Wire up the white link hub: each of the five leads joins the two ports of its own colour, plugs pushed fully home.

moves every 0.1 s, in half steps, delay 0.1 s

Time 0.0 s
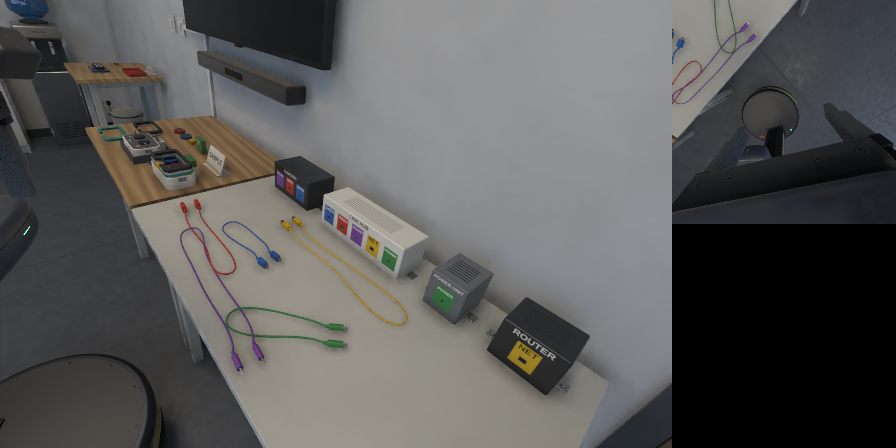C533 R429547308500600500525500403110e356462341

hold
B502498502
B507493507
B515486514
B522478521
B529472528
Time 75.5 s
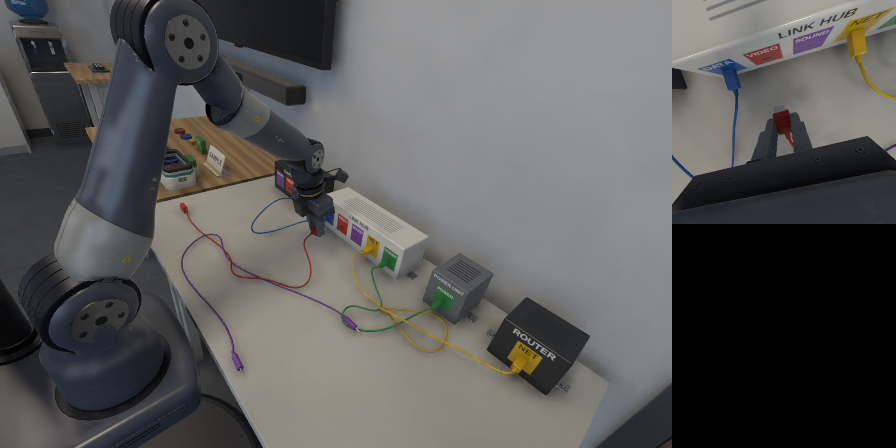C533 R503622423517597516566501425021e451511363

R536520523500504498500
R522512516
R510506508
hold
hold
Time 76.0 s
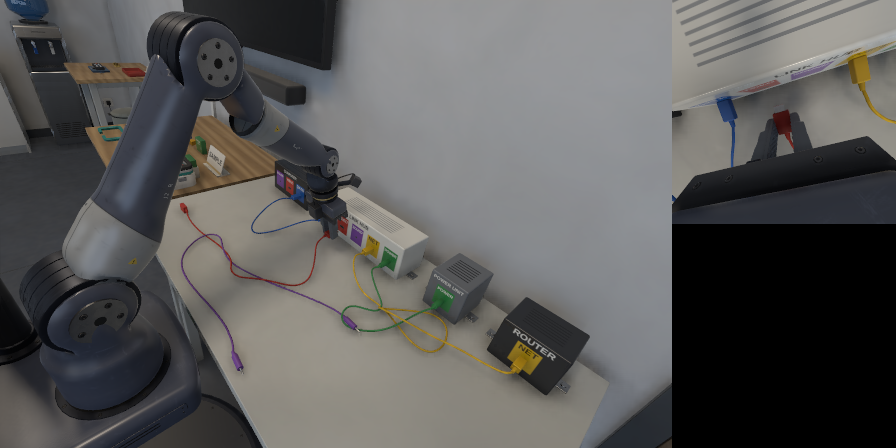C533 R510626428519597516564500423021e457516368

hold
R500498498
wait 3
R500500508
R502502516
R504502518
R506500516
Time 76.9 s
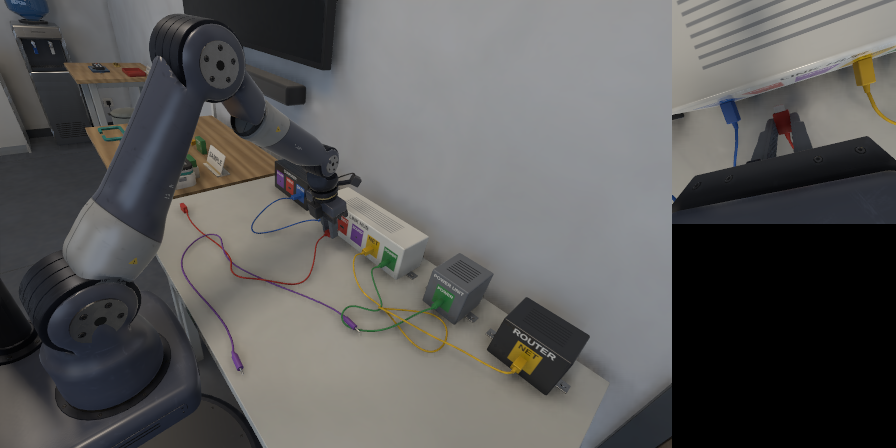C533 R510627430519597516564500423021e458517369

R506500514
R508500510
R510500506
R510498506
R508498506
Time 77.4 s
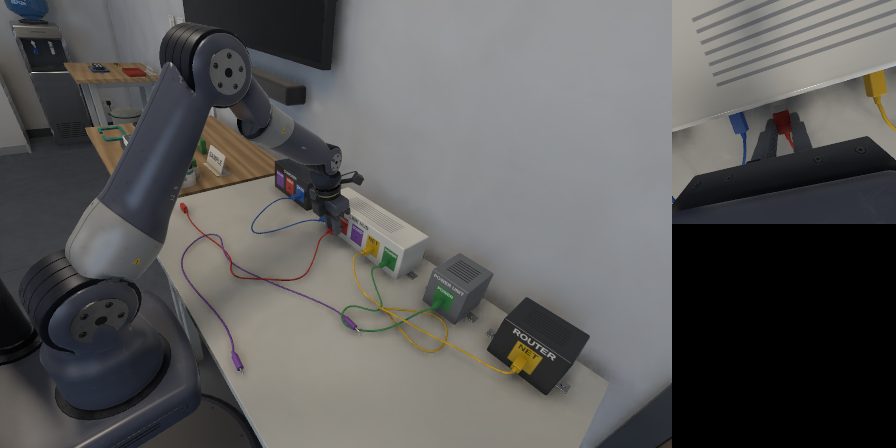C533 R512627434519597516564500424021e459519372

R508498504
R508498506
R510498508502500498500
R514498508504500496500
R516498510
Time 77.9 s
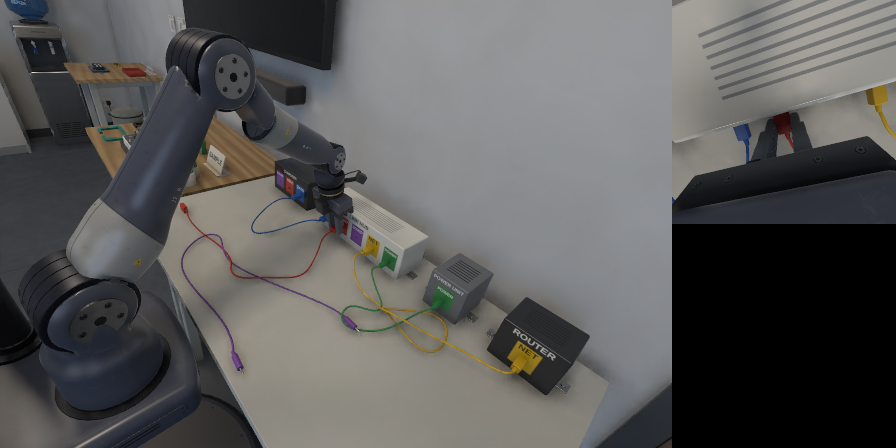C533 R514627435518597515564500423021e460521373

R518498514504500496500
R520498514504500494500
R522498516
R526498519506500494500
hold
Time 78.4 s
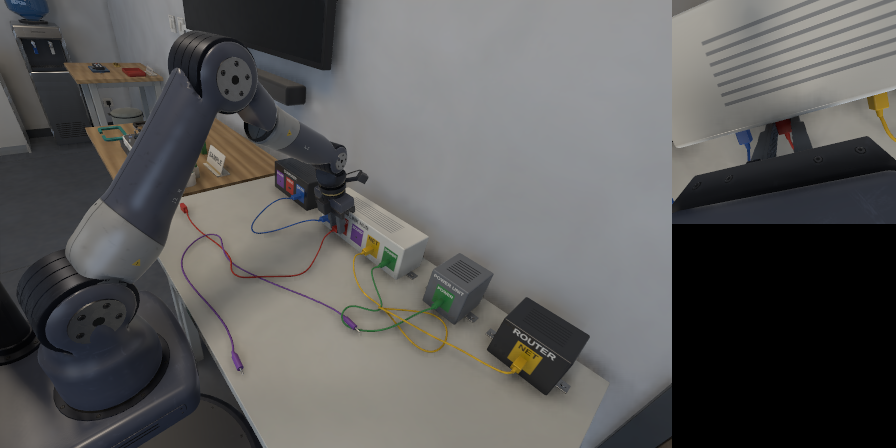C533 R515627436519597515565500424021e461522374

hold
hold
R512498508504500496500
R504498502500500498513
R502498500500500500500
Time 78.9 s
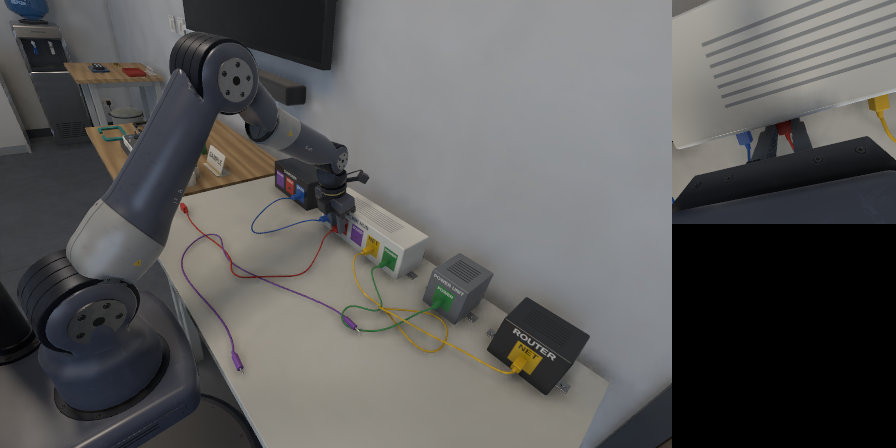C533 R515627436518597515565500424021e461522374

R500500498
hold
R496494496
R490480490
R480466484
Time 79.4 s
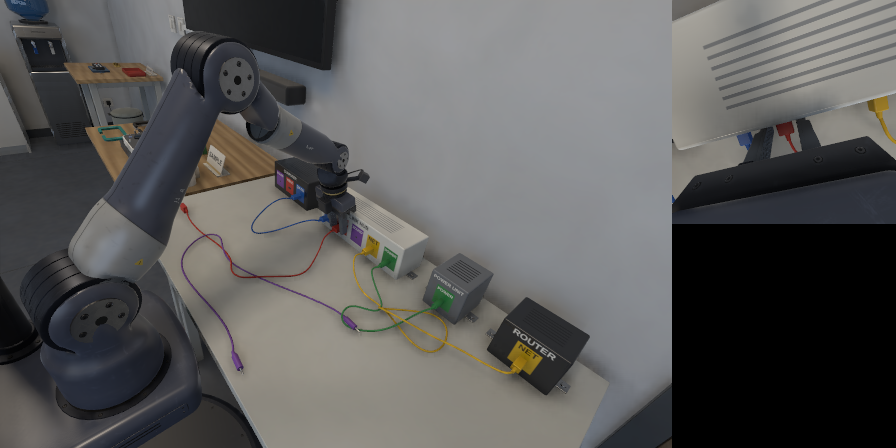C533 R515626436518597515565500424034e461522374

R461458469
R441458461500496500503
R412470474498480498500
R390486500496464496500
R378494518494454494500
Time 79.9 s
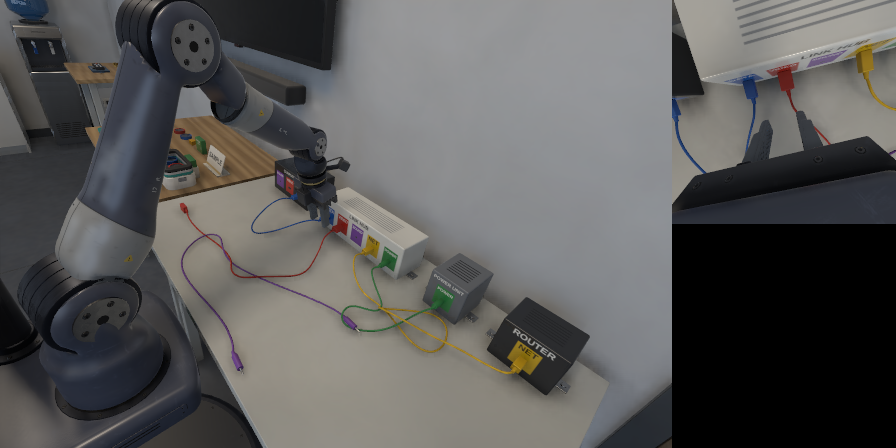C533 R499617430518597516572499431037e451512365

R377498526496450494500
R377498528496448494500
R377498530496448494500
R377498530498448494500
R377500530498448494500
